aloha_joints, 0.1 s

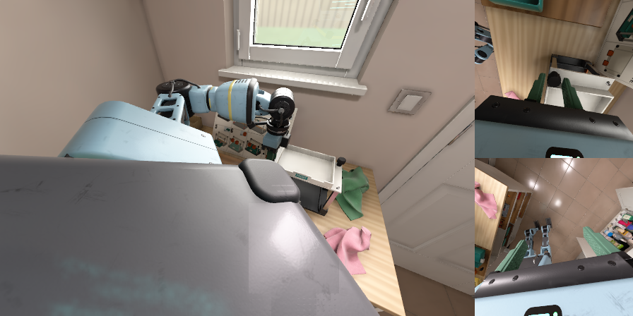R joints 149 58 -88 112 -55 113 -118, 350 -289 458, 1 1 -100, 0 -100 -1, 110. L joints 76 89 -55 120 -90 91 -17, 359 450 194, 0 -1 -100, 74 67 0, 33. Torso joints 460. Base. Head 72 42. Camera 106 80 584, 23 71 -67, 95 -31 0
[1.320, 1.552, -0.957, 2.097, -1.566, 1.587, -0.292, 0.30, 2.609, 1.020, -1.536, 1.959, -0.962, 1.976, -2.065, 1.00, 0.460, 0.000, 0.000, 0.000, 1.254, 0.729]

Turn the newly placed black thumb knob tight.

[1.303, 1.554, -0.940, 2.100, -1.569, 1.585, 0.199, 0.30, 2.609, 1.020, -1.536, 1.959, -0.962, 1.976, -2.065, 1.00, 0.460, 0.000, 0.000, 0.000, 1.254, 0.729]
